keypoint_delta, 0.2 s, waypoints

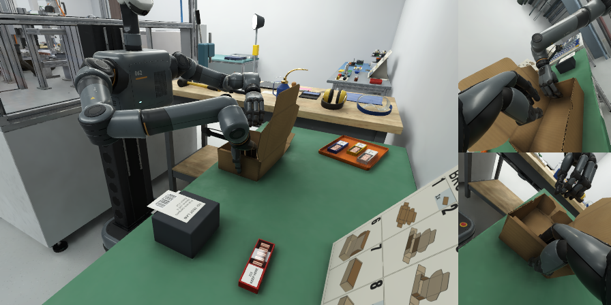R 52 424 739, 1 100 0, 44 0 90, 3, tips 17 38 123, 25 58 124, 6 57 124, -13 55 121. L 93 319 905, 1 87 -49, -7 49 87, 15, tips 17 -31 124, 25 -62 124, 6 -63 124, -14 -63 121. Base. Camera 1275, 1 44 90, 100 -3 0

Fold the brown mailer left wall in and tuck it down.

R500502500502501503498501495t505531483i498481491m500492496r500494497 L520495543505508517518493490t500510500i501490500m500490500r499490500 B500500500
